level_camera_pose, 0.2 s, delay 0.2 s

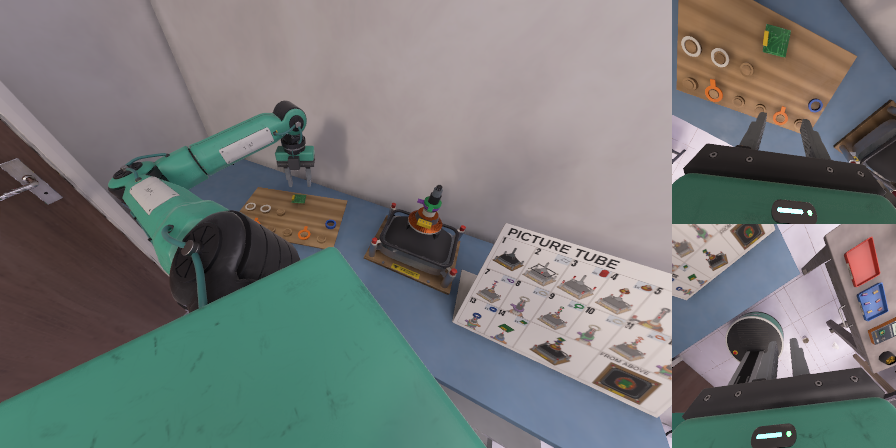R 494 305 -123, 1 100 0, 65 0 -76, 18. L -121 452 609, 1 100 0, 100 -1 -1, 50. Base. Head 59 47. Camera 644, 0 73 68, 100 0 0
R624576219501600500565500424018 L470613402501600500600499499050 B500500500 E500500

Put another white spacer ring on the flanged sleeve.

L447622411501600500600499502051 E499500
